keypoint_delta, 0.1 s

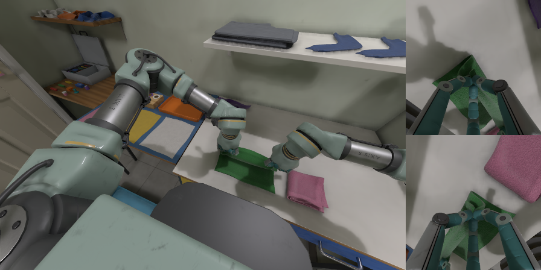R 294 497 283, 10 96 25, -38 27 -88, 3, tips 0 -10 144, 8 4 143, -8 4 143. L 112 499 365, 11 96 25, 38 -27 88, 4, tips 0 6 146, 4 -8 146, -13 -7 144. Base. Head 22 48. Camera 1321, 0 75 67, 100 0 0

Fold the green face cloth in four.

R490515476508494514505499507t500514491i481490487m519490486 L490515475507492519500500502t500480487i478518480m519511487 B500500500 E499500
